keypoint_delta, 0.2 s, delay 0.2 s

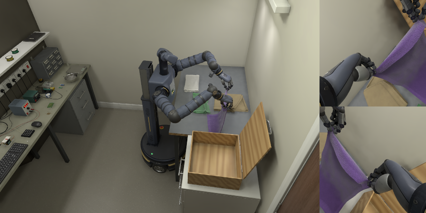R 421 1208 1309, 13 99 -2, 98 -13 17, 1, tips 16 34 124, 21 49 125, 2 50 125, -12 47 122, -28 49 109. L 465 1216 1543, 13 99 -3, -85 13 51, 0, tips 16 -51 123, 22 -66 125, 3 -65 124, -13 -61 122, -27 -63 109. Base. Camera 1517, -4 67 74, 100 7 0

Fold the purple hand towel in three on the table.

R546534491494501502486503501t504538481i496477488m503490495r500500500l500500500 L545534491492500502492501502t504468480i497522492m501506497r500500500l500500500 B500500500
